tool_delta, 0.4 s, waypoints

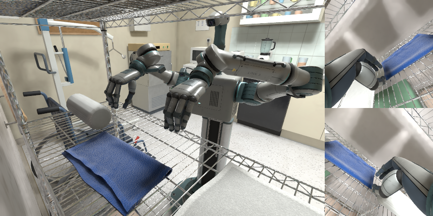R -146 209 546, -21 95 -24, -62 -32 -72, 25, tips 15 27 122, 21 68 123, 4 67 123, -12 68 119, -28 70 108. L 28 209 398, -21 95 -24, 62 32 72, 25, tips 15 -27 122, 21 -68 123, 4 -68 123, -12 -68 119, -28 -71 108. Camera 1284, 0 38 93, 100 1 0

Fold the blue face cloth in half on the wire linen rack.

done
